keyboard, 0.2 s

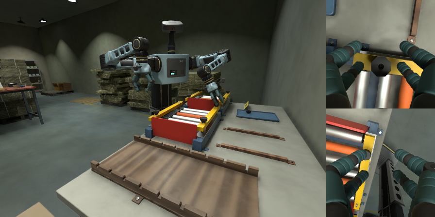R -107 119 786, 0 100 0, -96 0 26, 39, tips 19 -28 131, 19 28 131, -19 28 131, -19 -28 131. L 367 238 945, 45 87 -19, -38 -1 -92, 54, tips 19 35 131, 19 -35 131, -19 -35 131, -19 35 131. Base. Camera 379, -1 28 96, 100 3 0

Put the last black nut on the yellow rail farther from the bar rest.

R> x1 L> d14 r15 w8 q5 x9 thumb 0 -2 0 index 0 3 0 middle 0 3 0 ring 0 -3 0
